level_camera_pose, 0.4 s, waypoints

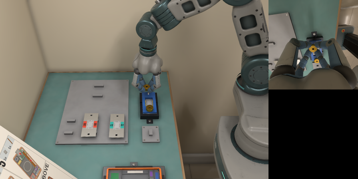R 44 687 764, 0 100 0, 63 0 -78, 21, tips 0 -21 156, 20 0 156, 0 20 156, -20 0 156. Base. Camera 761, 0 68 74, 100 1 0
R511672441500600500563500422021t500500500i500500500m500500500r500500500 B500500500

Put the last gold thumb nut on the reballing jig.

R513674441500600500574500433007t500504499i493500497m500493497r507500497
